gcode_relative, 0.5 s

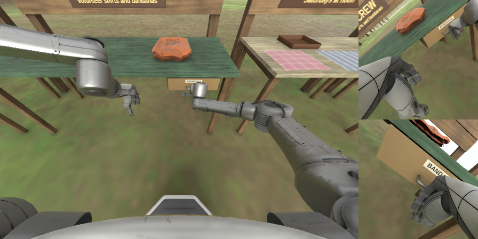R 817 -93 664, 22 0 -98, 98 0 22, 2, tips 17 41 134, 25 60 135, 6 60 135, -11 60 131. L 524 205 853, 0 0 -100, -100 2 0, 55, tips 13 -15 134, 25 -86 135, 6 -86 136, -11 -87 131. Base. Head 0 50. Camera 132 1 1237, 64 0 -77, 0 -100 0

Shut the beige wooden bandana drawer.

T1 G91 G1 X4.9 Y-0.4 Z0.1 A0.0 B0.0 C0.0 S5.5
T2 G91 G1 X0.0 Y0.0 Z0.0 A0.0 B0.0 C0.0 S54.9
